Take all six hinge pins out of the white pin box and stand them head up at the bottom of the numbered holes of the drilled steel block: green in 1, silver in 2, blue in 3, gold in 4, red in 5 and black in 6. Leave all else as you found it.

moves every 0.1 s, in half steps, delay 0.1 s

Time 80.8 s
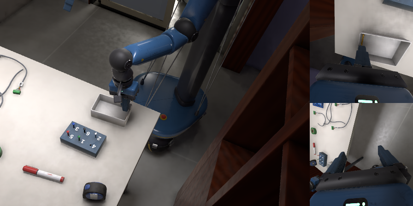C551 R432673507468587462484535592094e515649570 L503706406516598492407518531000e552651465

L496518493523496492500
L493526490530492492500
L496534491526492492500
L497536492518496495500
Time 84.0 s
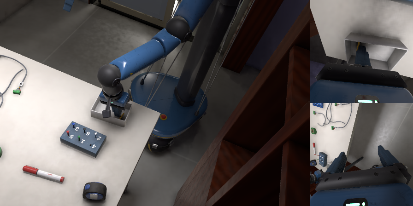C551 R432673507468587462484535592094e515649570 L496715406515599505408512537000e543645455

L496494508473522521500
L498498504480516516500
L498500501490508509500
hold
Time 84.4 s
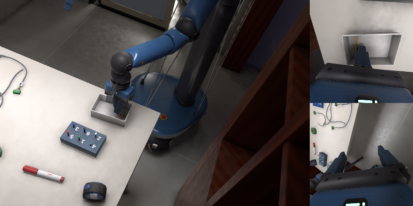C551 R432673507468587462484535592094e515649570 L495714408501599487413507548000e554653468

hold
hold
L502500496504496499512
L504502492511494498500
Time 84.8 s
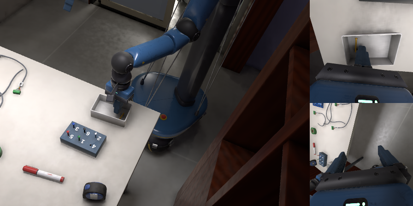C551 R432673507468587462484535592094e515649570 L495714407500599486413507548000e555653468

L503502491512492499500
L505502489512490499500
L509506484516488499500
L509510477519486499500
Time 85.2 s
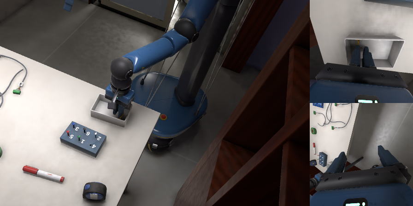C551 R432673507468587462484535592094e515649570 L496715405502600496410503542012e553651464

L508516480513490498500
L507518488507494500500
L502516496
L500512500
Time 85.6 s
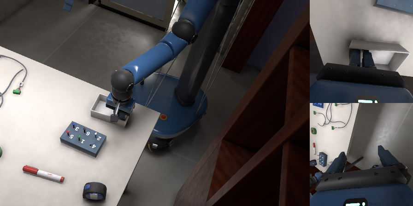C551 R432673507468587462484535592094e515649570 L498719401502600505407500536012e549648457

hold
hold
hold
L502500499500500500497
hold
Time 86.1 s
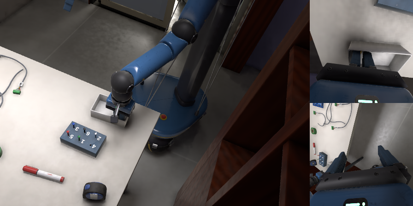C551 R432673507468587462484535592094e515649570 L498720401502600505407500536012e549648457

L500500500
L500500500500500500497
hold
hold
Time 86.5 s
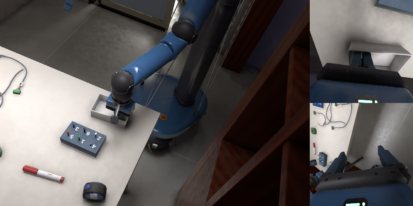C551 R432673507468587462484535592094e515649570 L498720401502600505407500536008e549648457

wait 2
L497476507
L492450510497500499500
L483432504489494498500
L476422492476488497500
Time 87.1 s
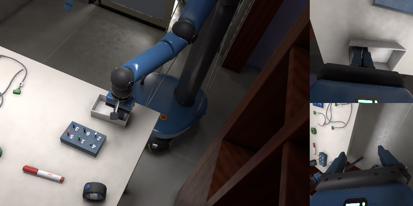C551 R432673507468587462484535592094e515649570 L497715402502600504407500536008e550649458

L468430471461482495500
L464446450447478497500
L462460436441480501500
L462470434438486505500
